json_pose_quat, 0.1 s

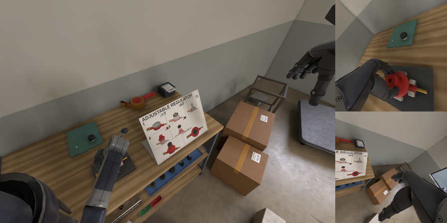R 481 -257 576, 0 0 -100, 100 0 0, 96, tips 15 -12 123, 21 106 124, 4 106 125, -13 107 122, -28 104 102. L 384 383 88, 0 -1 -100, -1 -100 1, 34, tips 17 -21 124, 24 -70 125, 6 -70 125, -9 -40 61, -21 -39 55. Base. Head 12 44. Camera 114 17 779, 70 15 -70, 21 -98 0
{"right": {"position": [0.481, -0.257, 0.576], "rotation": [0.001, -0.707, -0.707, 0.001], "gripper": 0.096, "thumb": [0.015, -0.012, 0.123], "index": [0.021, 0.106, 0.124], "middle": [0.004, 0.106, 0.125], "ring": [-0.013, 0.107, 0.122], "little": [-0.028, 0.104, 0.102]}, "left": {"position": [0.384, 0.383, 0.088], "rotation": [0.006, 1.000, -0.004, -0.002], "gripper": 0.034, "thumb": [0.017, -0.021, 0.124], "index": [0.024, -0.070, 0.125], "middle": [0.006, -0.070, 0.125], "ring": [-0.009, -0.040, 0.061], "little": [-0.021, -0.039, 0.055]}, "base": [0.000, 0.000, 0.000], "head": [0.211, 0.769]}

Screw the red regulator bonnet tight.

{"right": {"position": [0.481, -0.257, 0.577], "rotation": [0.001, -0.707, -0.707, 0.000]}, "left": {"position": [0.386, 0.381, 0.089], "rotation": [0.004, 0.984, -0.179, 0.001], "gripper": 0.018, "thumb": [0.017, -0.051, 0.115], "index": [0.022, -0.055, 0.121], "middle": [0.005, -0.055, 0.120], "ring": [-0.010, -0.041, 0.058], "little": [-0.021, -0.040, 0.053]}}
